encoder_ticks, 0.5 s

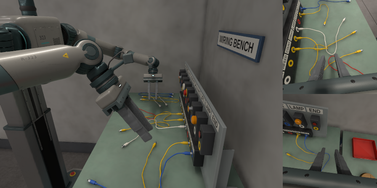R joints 79 71 -80 123 58 -70 56, 622 -389 320, 57 1 -82, 1 -100 0, 34. L joints 51 54 -63 92 99 -65 -62, 598 252 137, 2 -59 -81, -100 -4 0, 34. Torso joints 859. Base. Camera 667 -794 607, -13 91 -38, 99 12 -3
2946,2859,1137,3451,2713,1250,2682,34,2629,2659,1326,3099,3174,1310,1343,34,859,0,0,2048

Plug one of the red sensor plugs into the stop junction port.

2947,2859,1137,3452,2715,1249,2681,34,2660,2651,1305,3034,3251,1136,1051,34,858,0,0,2048
